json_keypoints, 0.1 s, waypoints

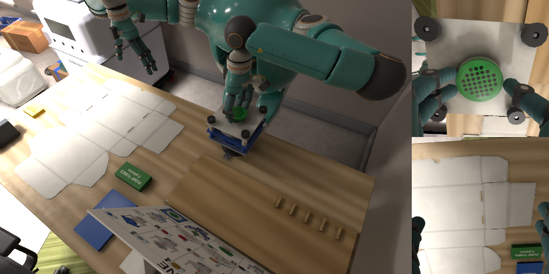R 439 -220 957, 0 0 -100, 0 100 0, 126, tips 0 -75 146, 12 74 147, -12 74 147. L 416 149 897, 0 0 -100, 100 0 0, 53, tips 0 36 145, 12 -35 147, -12 -35 147. Base. Camera 882 392 1406, -51 -40 -77, -55 83 -7
{"right": {"points": [438.2, -220.7, 1077.4, 438.3, -293.3, 957.1, 438.8, -147.2, 957.6], "thumb": [0.0, -74.9, 145.6], "index": [11.5, 73.6, 146.7], "middle": [-11.5, 73.6, 146.7]}, "left": {"points": [416.3, 149.1, 1017.1, 453.0, 149.3, 897.1, 379.6, 148.9, 897.1], "thumb": [0.0, 35.5, 145.3], "index": [11.5, -35.2, 146.9], "middle": [-11.5, -34.7, 146.8]}, "base": [0.0, 0.0, 0.000]}

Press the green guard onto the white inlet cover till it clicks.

{"right": {"points": [438.2, -220.5, 1077.1, 438.1, -293.4, 957.0, 438.3, -147.3, 957.1]}, "left": {"points": [415.9, 149.7, 1017.0, 457.5, 148.7, 897.1, 375.2, 149.5, 896.9], "thumb": [0.0, 40.5, 145.3], "index": [11.5, -40.2, 146.9], "middle": [-11.5, -39.7, 146.8]}, "base": [-0.5, 0.2, 0.000]}
